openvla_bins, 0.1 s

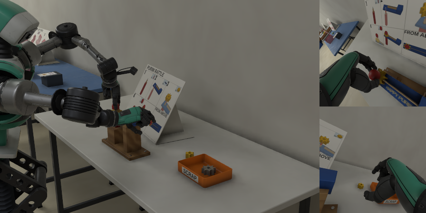R -52 75 1633, 58 57 58, 75 -65 -11, 35, tips 15 12 124, 15 81 125, 6 44 74, -10 40 66, -21 39 59. L -188 -6 1818, 3 95 31, 4 31 -95, 25, tips 15 -27 124, 24 -66 126, 6 -67 125, -10 -43 56, -22 -42 51. Base. Camera 1484, -2 -95 -31

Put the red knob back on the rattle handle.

128 128 128 128 128 128 94 128 128 128 128 128 128 128 128 128 128 128 128 128 128 128 128 130 129 128 128 128 26 128 128 128 128 128 128 128 128 128 128 128 128 128 128 128 128 128 128
